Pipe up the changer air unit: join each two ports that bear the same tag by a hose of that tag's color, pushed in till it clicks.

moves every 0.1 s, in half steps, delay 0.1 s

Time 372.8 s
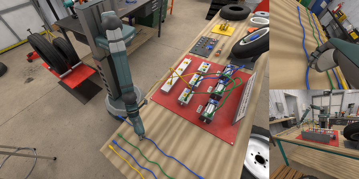C551 R494675311502600490523490403000t516541623i523556625m506556625e468563402

R468508525t497490503
Rt497490503i501500500
R493508505502500501500t497489502
hold
Rt497489502
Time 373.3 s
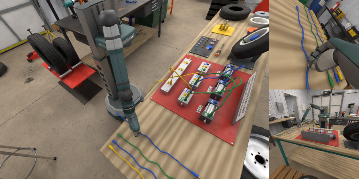C551 R489675315502600491521491403002t515538624i524556625m506556625e466559403

hold
hold
hold
R491510511t498491502
R484506515502502501500t498485501i500506500m500507500
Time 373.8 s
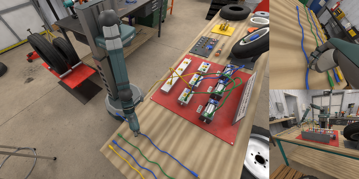C551 R488675315502600491521491403004t515537624i524556625m506556625e465558403

R485486514t498477501i500512500m500512500
R491462508502500501500t499476500
R490440512501486511500t501490499
R484436525502472525500t502505499
R479452534503460534500t502510499
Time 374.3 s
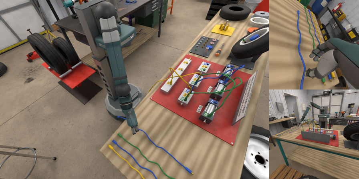C551 R485666318496600492527493404037t514516625i524568625m506567625e464551406

R476476537504454538500
R475488539505452541500t500505500
R473490540506450539500t500502500
R473488540504450538500
R472490542506450536500
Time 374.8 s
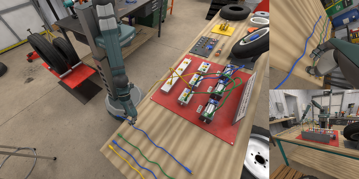C551 R477660328466593486564512424027t515525624i524568625m506568625e463540411

R471490541506448536500
R471488541504448535500
R469488542505448534500
R469490542507448532500
R469490542507446532500
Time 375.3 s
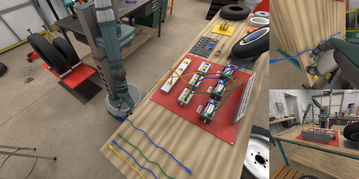C551 R469656339449580469584538461027t515526624i524568625m506568625e461533417

R468492544507444532500
R465496544508444531500
R465510541508448528500
R471540533506458521500
R479568521504470514500
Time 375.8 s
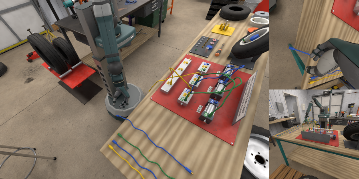C551 R461656349449568447578562505027t515526624i524568625m506568625e459528421

R488578511502486507500
R497572503
R500554500
R502538501
R502518501
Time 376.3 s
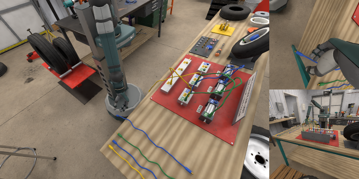C551 R459673351451567444575565513027t515526624i524568625m506568625e459538412

R502506501
hold
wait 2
R499514502496500499500
R498530506494504498500
R497546510491506495500
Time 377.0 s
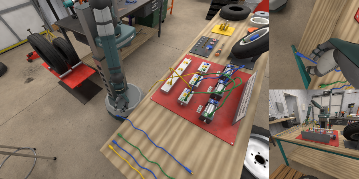C551 R459676351451566443575565512027t515526624i524568625m506568625e459541411

R495554512488508495500
R495556509488508495500
R494550500491508495500
R493534486494506498500
R493518478498504499500
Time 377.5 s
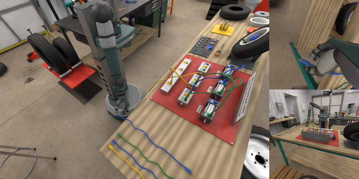C551 R458689353450563441578563501027t515526624i524568625m506568625e460551405

R494508482500502500500
R496504486
hold
R500500497
hold
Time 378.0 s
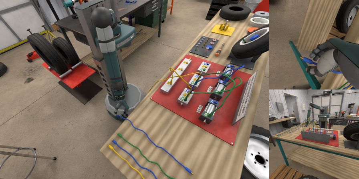C551 R456692349449563441578563499027t515526624i524568625m506568625e459555403

Rt500504500i500495500m500495500
hold
Rt500504500i500495500m500495500
Rt500504500i500495500m500495500
Ri500495500m500495500
Rt500503500i500495500m500495500
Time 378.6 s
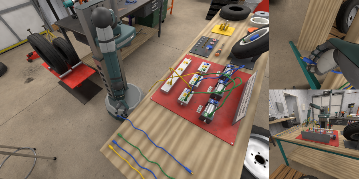C551 R456692349449563441578563499015t515531624i524561625m506561625e459555403

Rt500504500i500495500m500495500
Rt500504500i500495500m500495500
Rt500499500i499499500m500495500
Rm500495500
Rt500507498i499495498m500498498
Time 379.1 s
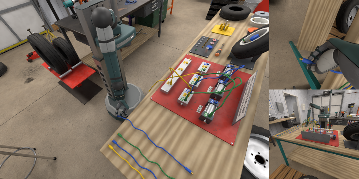C551 R456692349449563441578563499008t515532625i524557626m506554626e459555403

Rt501514496i499492497m500496497
Rt502519495i498490497m499495497
Rt502517495i498491497m499495497
hold
Rm500494497
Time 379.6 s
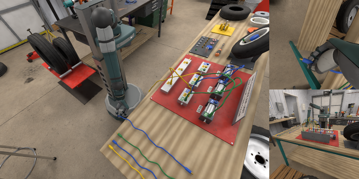C551 R456692349449563441578563499004t514535624i524556626m506552624e459555403

Rt503516495i498490497
hold
Rt502514496i498491497m499495498
Rt502512496i498492497m499496498
hold
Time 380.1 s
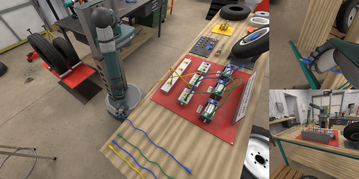C551 R456692349449563441578563499004t514535624i524555626m506553625e459555403

R500486500t503518494i498490496m500493497
R499462502t503520493i497489496m500492496
R497434503500502500500
R496410505
R496394502t503521492i497488495
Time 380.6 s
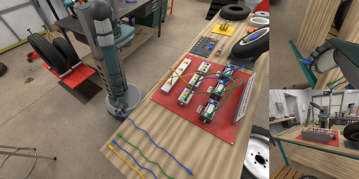C551 R456682349449563441578562498004t514535624i524555626m507552624e458548406

R495388503500502500500t504524491i497487495m498491495
R495388503501504498500t504526490i497486494m498490495
R495390506500506497500t504527489i497485494m498489494
R495390509501510496500
R498390511502516491500
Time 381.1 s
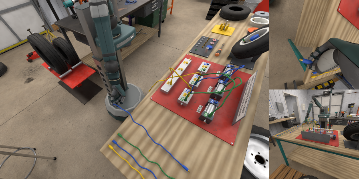C551 R455653351448564443579561496003t513536624i524555626m505552624e456526422

R501390514503520490500
R502390520503524487500
R503392521506530484500
R505392525506536481500
R505392525506538481500
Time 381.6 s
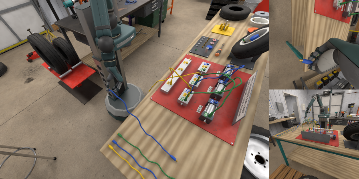C551 R456624356445572457583552480003t512536624i524555626m504552624e453511443

R505392528507540480500
R505394528507542480500
R505394528505542478500
R505394528505544478500
R505394528507544480500
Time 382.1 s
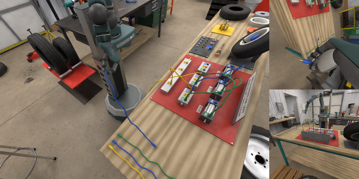C551 R458596365448583481579538452003t512536624i524555626m504552624e451504463

R505394528507542480500
R505394528506542481500
R504400530506542481500
R502408525506540484500
R502424520506532487500
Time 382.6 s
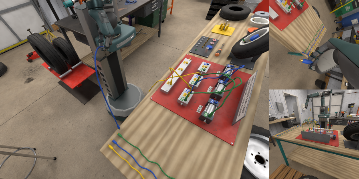C551 R460569374461592504561529426002t512536624i524555626m504552624e449502477

R501446514503522490500
R501468508502514494500
R499486504
hold
hold
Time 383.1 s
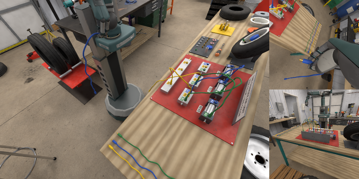C551 R461559377468594512550527418002t512536624i524555626m504552624e449502480

hold
hold
hold
hold
hold
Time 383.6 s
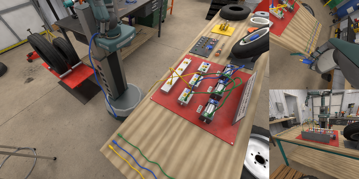C551 R461559377468594512551527418002t512536624i524555626m504551624e449502480

hold
hold
hold
hold
hold
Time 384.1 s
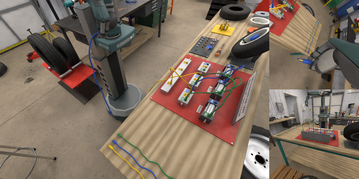C551 R461559377468594512551527418002t512536624i524555626m504551624e449502480

hold
hold
hold
hold
hold
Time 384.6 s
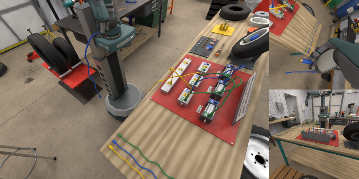C551 R461559377468594512551527418002t512536624i524555626m504551624e449502480

R514502520501500498500
R531502540505500497500
R549504563511498496500
R561506579514496496500
R567508584515494497500
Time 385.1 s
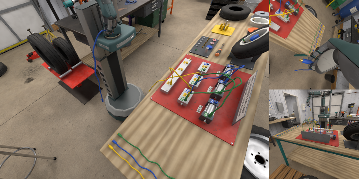C551 R468560387470594516552530420002t512536624i524555626m504550624e448502485

R571508587517494499500
R573508587520492501500
R573508587521490503500
R575508588519486503500
R576508589516486503500
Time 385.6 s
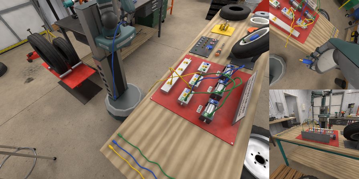C551 R485562409468590529558542430001t512536624i524555626m504550624e444502492

R575508591515484505500
R575508591513482506500
R575508591509480505500
R575508593507480504500
R573508597504480501500
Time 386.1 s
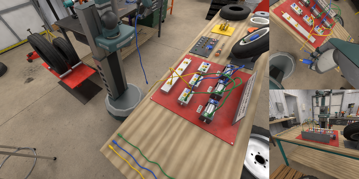C551 R503564432459586532566552446001t512536624i524555626m504550623e440503491

R571508595503480500500
R568508595501480498500
R568512593500482497500
R565530587498484493500
R558554576498486487500
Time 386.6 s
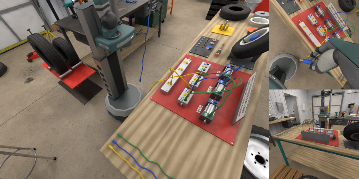C551 R521567455455585525575552460001t512536624i524555626m504550623e439502486

R542578549496492483500
R526596525495498478500
R516606509492500475500
R515608497492498475500
R526602485489494472500
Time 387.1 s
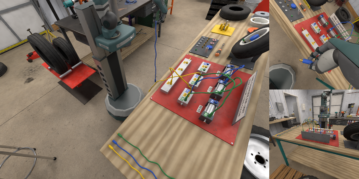C551 R529590463468593519585537462001t512536624i524555626m504550623e439502484

R539594473486490470500
R556576459481484470500
R570556449475478471500
R579536441469474471500
R583518440465472473500
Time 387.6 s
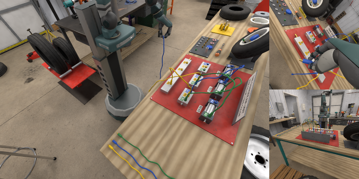C551 R544610454490600501595510471001t512536624i524555626m504550623e451502481

R586506437464472474500
R586504437461474477500
R587506435460474479500
R586510437459474480500
R586520437457476482500
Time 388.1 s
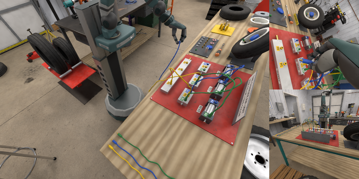C551 R567612437513594469599485497001t512536624i524555626m504550623e469505474

R586532439456478484500
R583544442456480486500
R577556447459482489500
R573568452462484492500
R569578456466486494500
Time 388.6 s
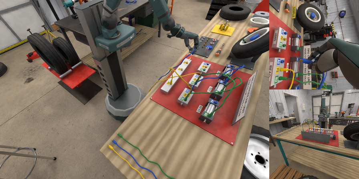C551 R589622422531575442595477522001t512536624i524556626m504550623e492516464

R564584460467488495500
R558586463469490497500
R547584469476492498500
R535576477483494498500
R523566485
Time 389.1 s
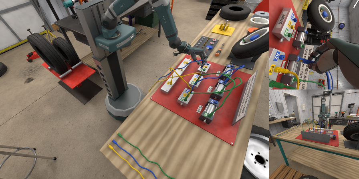C551 R604642412539558429592482536001t512537624i524556626m504549623e513537455

R512556492
R504544495
R503530497
R501514498
hold
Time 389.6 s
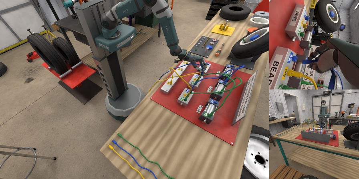C551 R607654410539556427592483537000t512539623i524556627m504547622e519549452

hold
R500500500500500500500
R500500500
hold
hold
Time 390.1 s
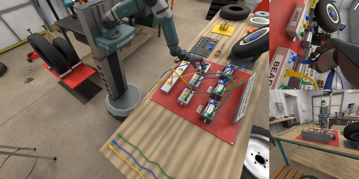C551 R607654410540556427591483537000t512539623i524557627m504547622e519550452

hold
hold
R501492498509504502500
R500486497519508503500
R501482496529512506500
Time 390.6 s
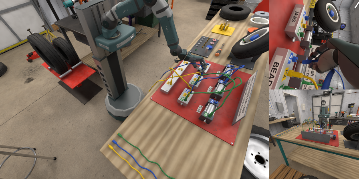C551 R607653410538559429592482535000t512539623i524557627m504547622e519549452

R502486494536516507500
R502494494536518507500
R501506496532516506500
R503510497525512505500
R503510497516510503500
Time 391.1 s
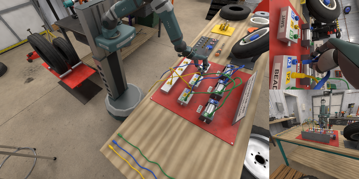C551 R607653409525580445597480516000t512539623i524557627m504547622e516545452

hold
R500502500503502500500
hold
hold
hold
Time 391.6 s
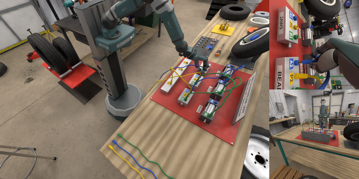C551 R607654409523583449597480511000t512539623i524557627m504547622e517546451

hold
hold
hold
hold
R500502500
R501506498
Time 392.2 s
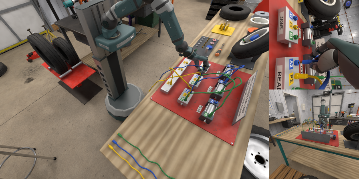C551 R607654409523583449597480511000t512539623i524557627m504547622e517546451

R501506498
R500506500
R499508502
R499510502
R500508500
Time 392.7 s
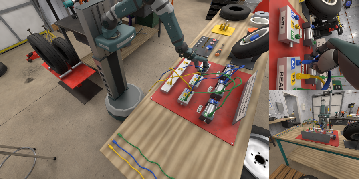C551 R607656409523583449597480511000t512539623i524557627m504547622e517547451

hold
hold
hold
R500504500
R500510500t506524490i496482493m501494497
R500518500
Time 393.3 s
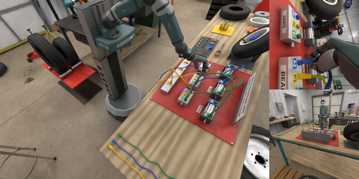C551 R607658409523583449597480511000t512539623i524557627m504547622e518548451

R500522500
R500526500m500493496
R500532500
R500534500
R500536500
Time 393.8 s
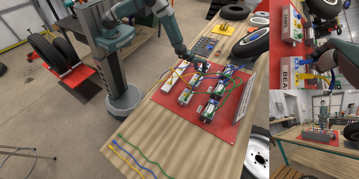C551 R607659409524582448597478512000t511539623i525556627m507548623e519550450

R499530502
hold
hold
hold
R495508506t506522491i496485494m498493497
R495502506t506521491
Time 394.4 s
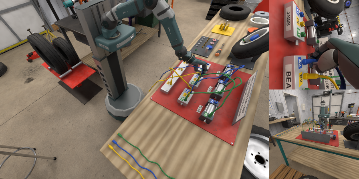C551 R608662408524582449597479511000t512540623i524555626m507548623e520552450

R495498506t506521492i497485494
Rt506520492
R495498506i498485494
hold
Rt505520492m499494497
Rt504515495i496490496m500496498
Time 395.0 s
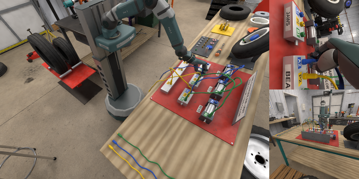C551 R608662408524582449597479511000t512539623i526555626m506547623e519552450

Rt501505498i498497499m500499499
Rt500499500i500501500m500501500
Rt500497500i501503500m500503500
Rt500495500i500504499m500505500
Rt502488500i500512498m501515501
Rt503488500i498511498m501518501
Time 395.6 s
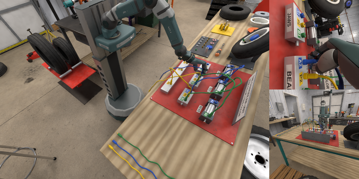C551 R607662409523583449597480511004t511536624i526559627m506551623e519551450

Rt503495500i499506499m501517501
Ri499500500m500506501
Ri500497501m500499501
hold
hold
